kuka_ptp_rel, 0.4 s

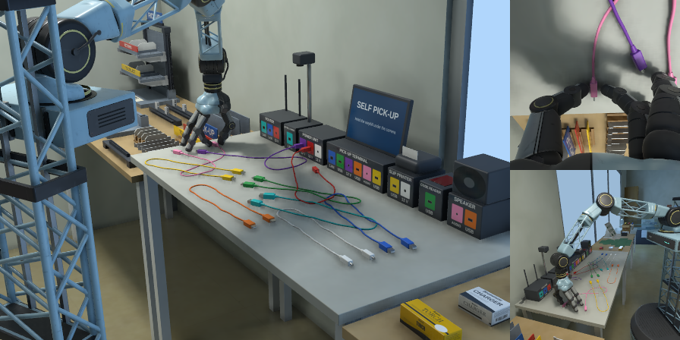R joints 4 73 31 70 -40 45 -112, 864 200 23, 2 5 -100, -84 54 1, 20, tips 0 -23 174, 30 103 173, 0 20 177, -30 102 173. Torso joints 634. Base. Camera -932 -1194 705, 78 53 -33, 55 -83 -4

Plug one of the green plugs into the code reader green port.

PTP_REL {A1 0.67, A2 -2.08, A3 0.47, A4 1.58, A5 0.79, A6 0.37, A7 0.72}
GRIP(27.5)
SET_thumb({thumb_x 0.0, thumb_y 2.3, thumb_z 0.6})
SET_index({index_x 0.0, index_y 11.7, index_z -9.9})
SET_middle({middle_x 0.0, middle_y -4.6, middle_z -0.5})
SET_ring({ring_x 0.0, ring_y 13.0, ring_z -10.3})
